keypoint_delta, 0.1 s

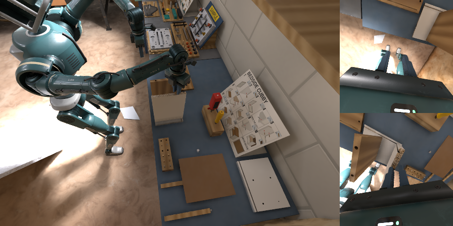R 39 596 506, 2 100 -1, 75 -2 -66, 14. L -163 599 799, -1 100 0, 18 0 -98, 34. Base. Camera 1712, 1 85 53, 100 -1 0

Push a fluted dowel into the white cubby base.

R502524499494499503501499497 L502501499499501501499500501 B500500500
